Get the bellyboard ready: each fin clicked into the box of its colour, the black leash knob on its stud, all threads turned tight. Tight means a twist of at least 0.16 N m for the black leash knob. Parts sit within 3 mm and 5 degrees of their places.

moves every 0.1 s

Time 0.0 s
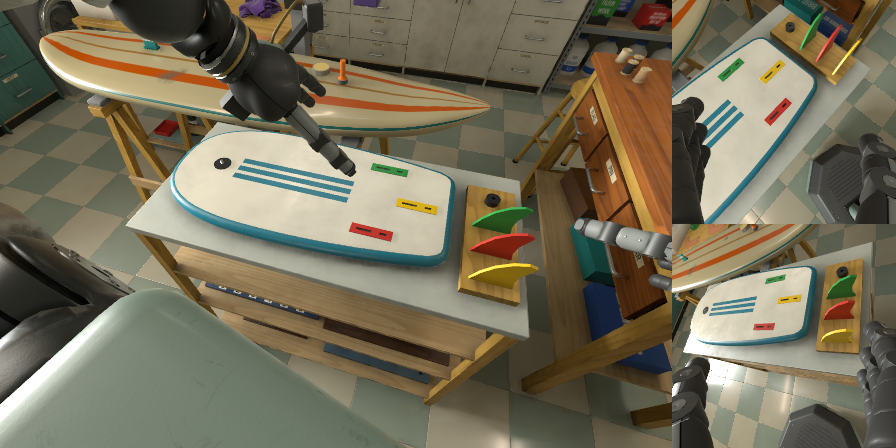C552 R583572299474560576590544497126t500425645i523574647m500574647r477574647e637559188 L497568346557578526536505407126t500576645i523426647m500426647r477426647e383524314 E531552

R499499499 L499499499
B502503502
B506512508
B511525516
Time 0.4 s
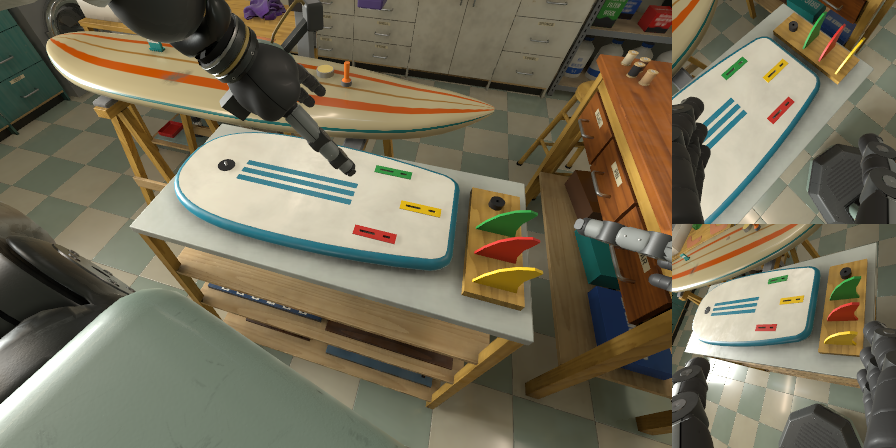C552 R582572300473559576590544497126t500425645i523574647m500574647r477574647e636560188 L496568346556578526536505407126t500576645i523426647m500426647r477426647e383524315 E531552

B516537524
R494499505 B520546530
B522551534
B524556536
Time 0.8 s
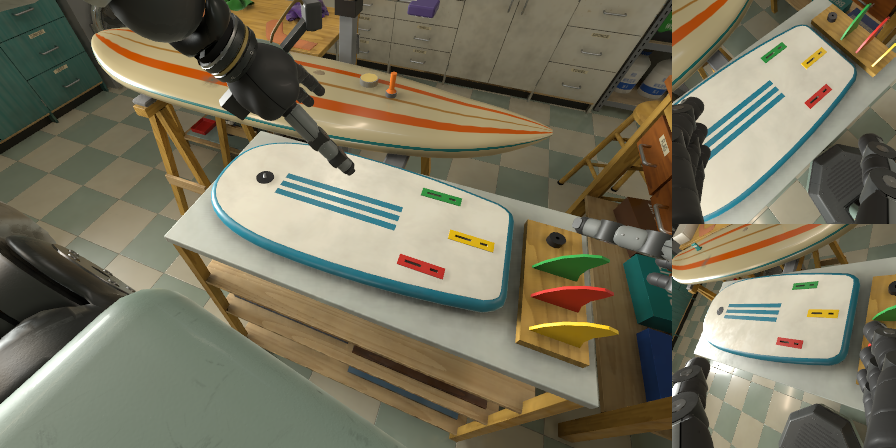C552 R582572299474560576590544497126t500425645i523574647m500574647r477574647e638560184 L496568346557578526536504407126t500576645i523426647m500426647r477426647e386525312 E531552

B524556536
B523554535
B521549533
B518541528
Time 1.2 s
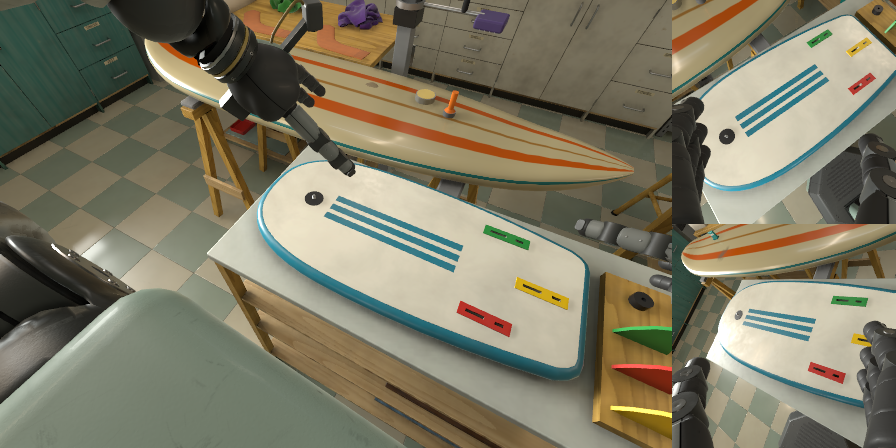C552 R583572299474560576590544496126t500425645i523574647m500574647r477574647e638559183 L497568345557578526536504407126t500576645i523426647m500426647r477426647e386524312 E531552

B514532522
B509520514
B504508506
hold
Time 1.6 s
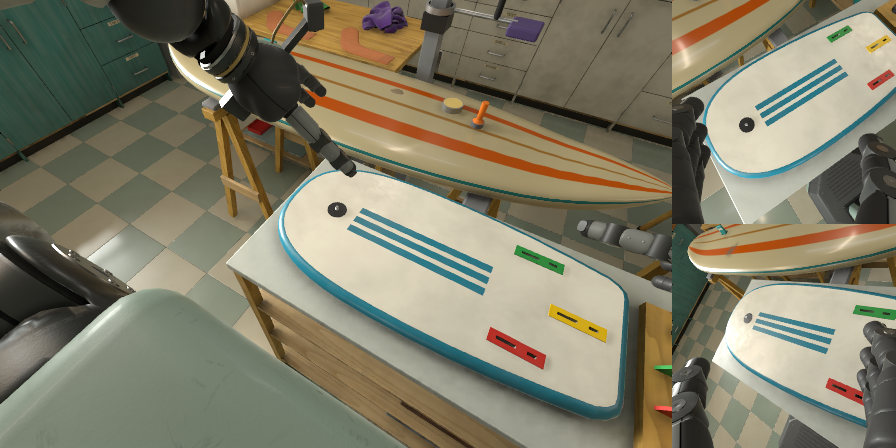C552 R583572298474560576590544496126t500425645i523574647m500574647r477574647e638559185 L497568345557578526536504407126t500576645i523426647m500426647r477426647e384524312 E531552

hold
hold
hold
hold
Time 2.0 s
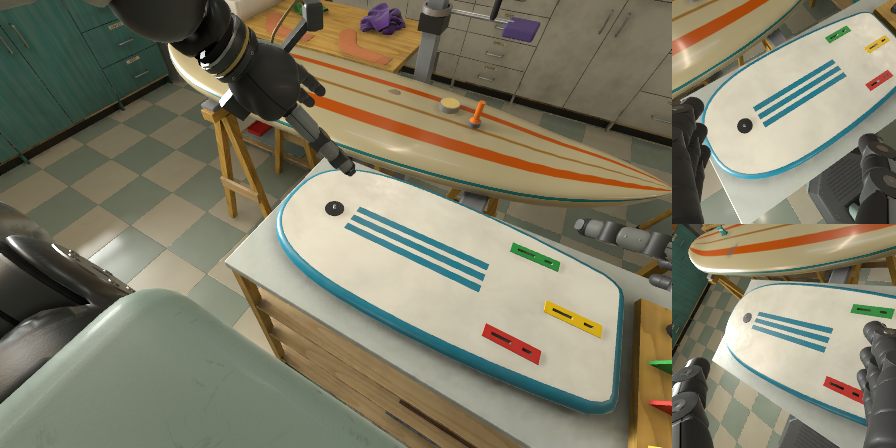C552 R583572299474560576590544497126t500425645i523574647m500574647r477574647e637559188 L497568346557578526536505407126t500576645i523426647m500426647r477426647e383524314 E531552

L498500500
hold
hold
hold
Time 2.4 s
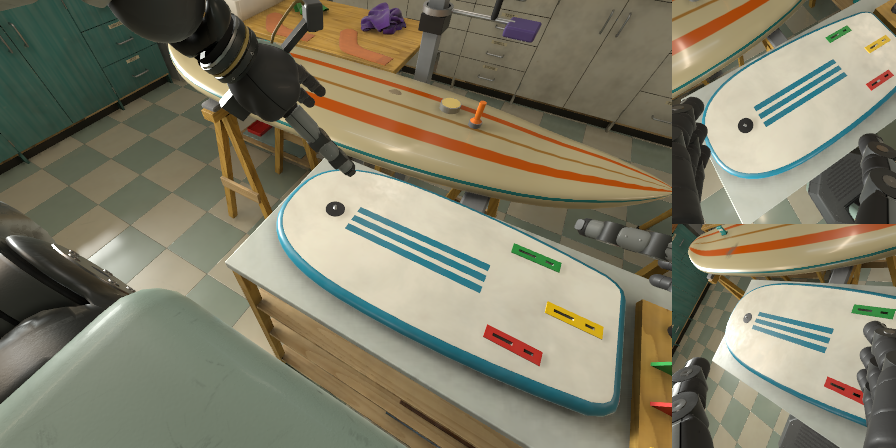C552 R583572299474560576590544497126t500425645i523574647m500574647r477574647e637559188 L497568346557578526536505407126t500576645i523426647m500426647r477426647e383524314 E531552

E499500
E486498
E459494
E425489
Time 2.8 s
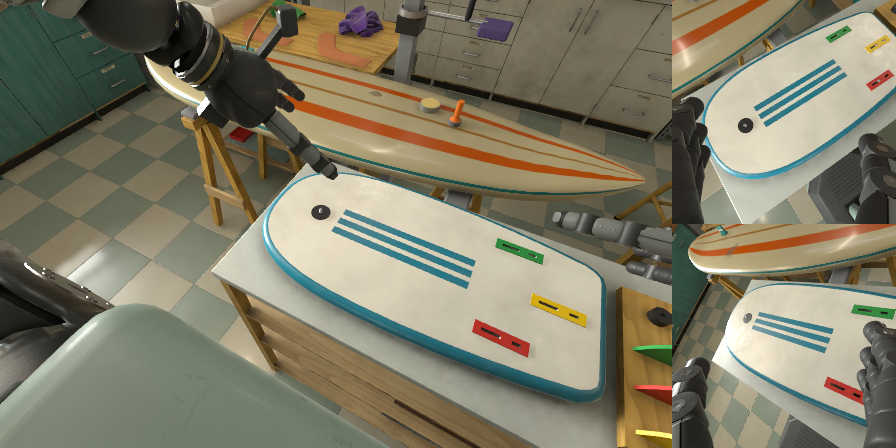C551 R576572307467560573590544505126t500425645i523574647m500574647r477574647e640560201 L486569345554578531545505411126t500576645i523426647m500426647r477426647e376524302 E526551

E395485
E372482
E363480
E367481
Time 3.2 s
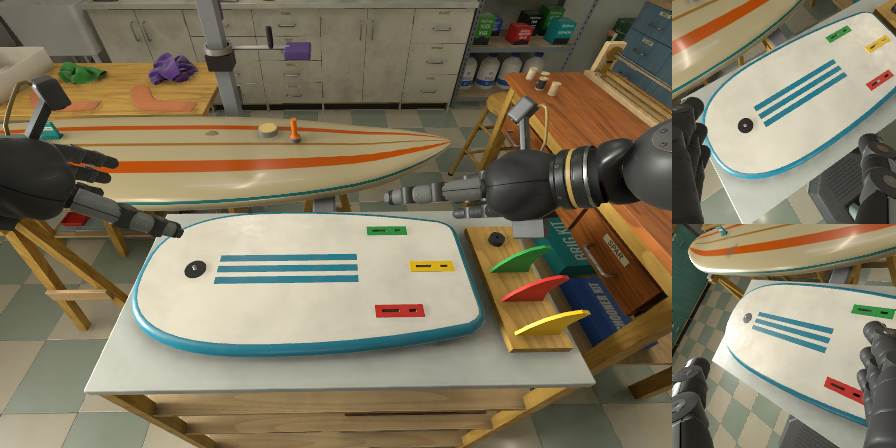C547 R526573334434560545574544551126t500425645i523574647m500574647r477574647e636561278 L429570320530578555585505447126t500576645i523426647m500426647r477426647e358526227 E495547

E385483
E414487
E449492
hold
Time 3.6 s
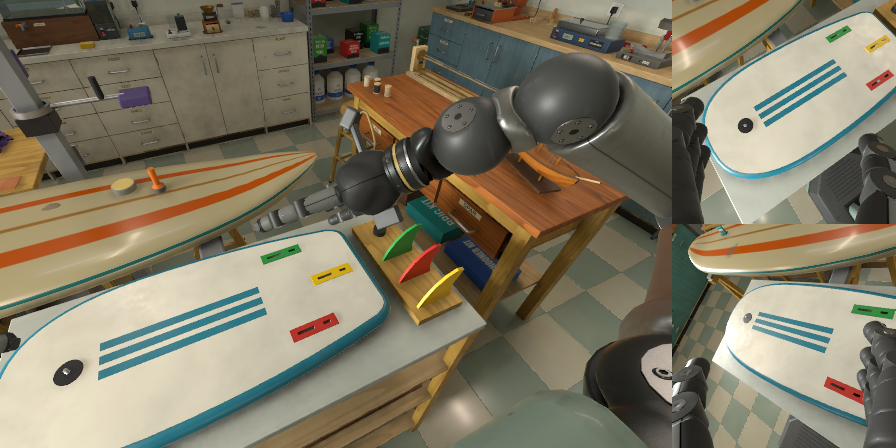C544 R488574337422560519551544574126t500425645i523574647m500574647r477574647e611562322 L403571289509578562598505480126t500576645i523426647m500426647r477426647e368527176 E474544

hold
hold
hold
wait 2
R490513512495506498500t500502500i500498500m500498500r500498500
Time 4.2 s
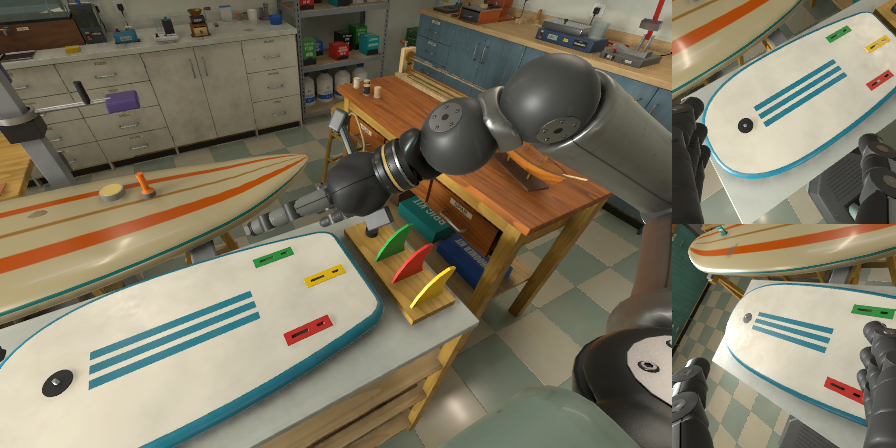C543 R486574336422560517550544575126t500425645i523574647m500574647r477574647e609562324 L402571287508578562598505482126t500576645i523426647m500426647r477426647e369527174 E473543

R481527524489513495500t500505500i500495500m500495500r500495500
R479531528486516494500t500508500i500492500m500492500r500492500e465506525
R482530528486517494500t500510500i500490500m500490500r500490500e475492518
R490529527486519494500t500510500i500490500m500490500r500490500e477489515
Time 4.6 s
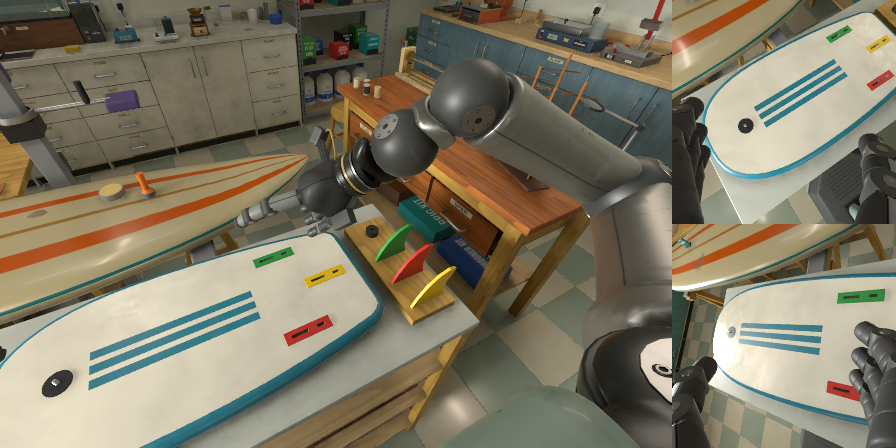C543 R479588348431569521567552552114t500433646i523565647m500565647r477565647e596565334 L402571287508578562598505482126t500576645i523426647m500426647r477426647e370527174 E473543

R497529528484521493500t500508499i500490499m500490499r500490499e480489513
R506528528483522493500t500506499i500489499m500489499r500489499e486486509
R514527528482524492500t500506500i500489500m500489500r500489500e489481507
R523525527482525491500t500507500i500489500m500489500r500489500e495478504
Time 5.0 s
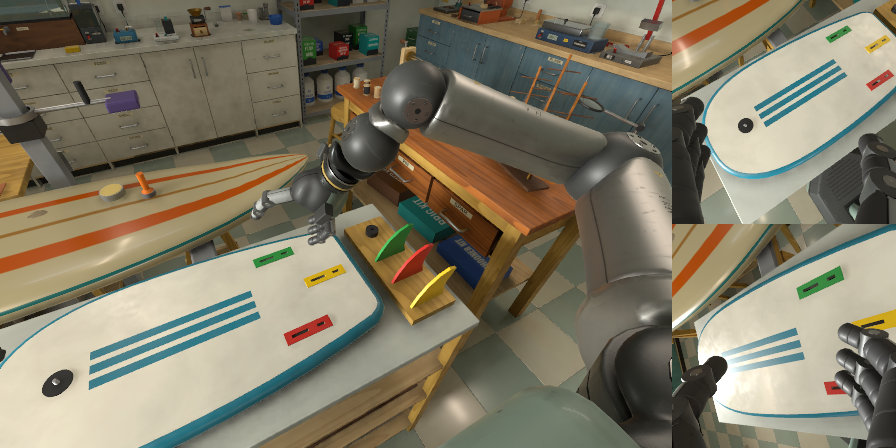C543 R481601361446581521584553512092t500441645i523551646m500551646r477551646e590558338 L402571287508578562598505482126t500576645i523426647m500426647r477426647e369527174 E473543

R529521525484524491500t500508500i500489500m500489500r500489500e499477502
R535519523485525491500t500509500i500489500m500489500r500489500e500477500 Le500498502
R538517521488525490500t500509500i500489500m500489500r500489500e498479500
R541516520492525489500t500510499i500488500m500488500r500488500e499477499
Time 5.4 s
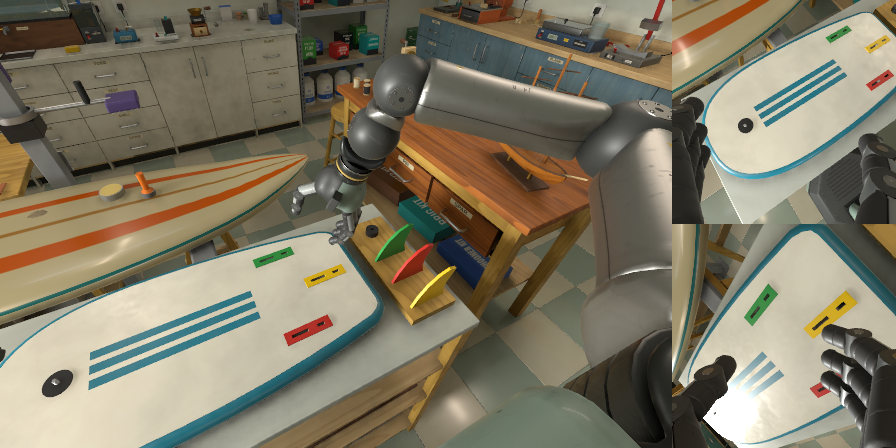C543 R495610372465592518586539468071t500450645i523538647m500538647r477538647e590548338 L402571287508578562598505482126t500576645i523426647m500426647r477426647e369527174 E473543

R542515518495525490500t500510500i500488500m500488500r500488500e502478497
R544513517495525492500t500510500i500488500m500488500r500488500e505481495
R545513516494524493500t500510500i500495500m500495500r500495500e504482495
R546512516490523493500t500511500i500495500m500495500r500495500e497482498
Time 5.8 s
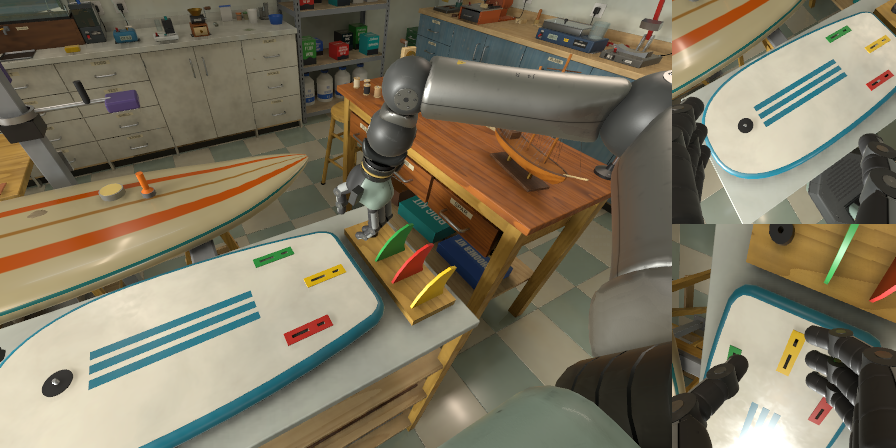C543 R515617380484597518572524435047t500461645i523525647m500525647r477525647e592539336 L402571287508578562598505482126t500576645i523426647m500426647r477426647e369527174 E473543

R546511516486522492500t500512500i500496500m500496500r500496500e491481501
R545510515485522491500t500512500i500497500m500497500r500497500e482483505
R540508513487521490500t500504499i500497500m500497500r500497500e478486507
R525504508493513493500t500513496i500492498m500492498r500492498e484491505
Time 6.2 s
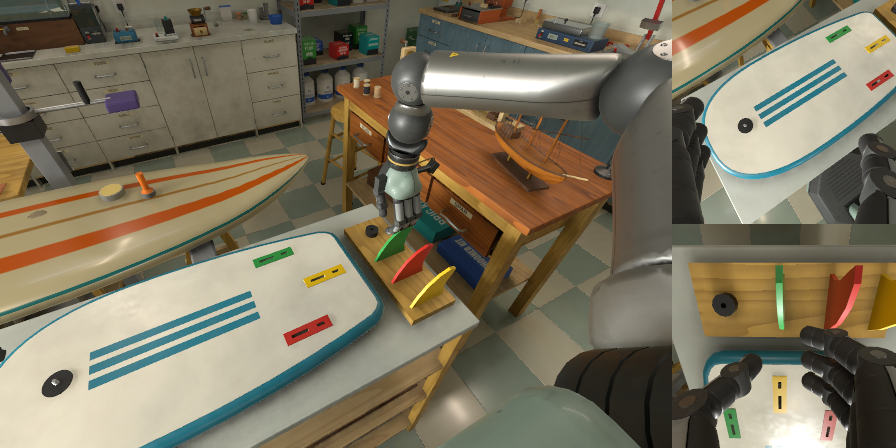C543 R534622386499600500548500412032t500472645i523522647m500522647r477522647e586533337 L402571287508578562598505482126t500576645i523426647m500426647r477426647e369527174 E473543

R509500502t500503500i500500501m500500501r500500501
Rt500504500i500499500m500499500r500499500
R500499498500500500500t500499502i500504501m500504501r500504501
hold
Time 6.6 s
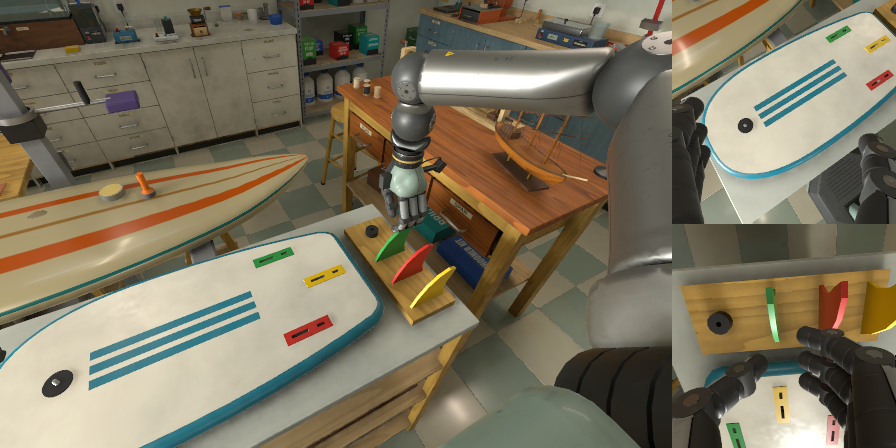C543 R536622386501600498544498410025t500477644i523520647m500520647r477520647e585532338 L402571287508578562598505482126t500576645i523426647m500426647r477426647e369527174 E473543

Ri500502500m500502500r500502500
R500503500
R501519503
R502536506
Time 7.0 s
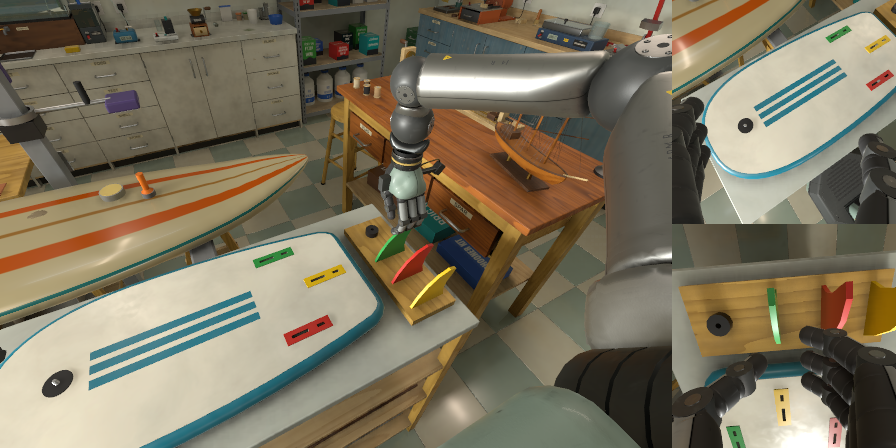C543 R536626387501600498544497410028t500476645i523522647m500522647r477522647e584533338 L402571287508578562598505482126t500576645i523426647m500426647r477426647e369527174 E473543

R502545504
R501544501t500503500i500498500m500498500r500498500
R501534499501500501500t500506500i500495500m500495500r500495500
R500522498t500506500
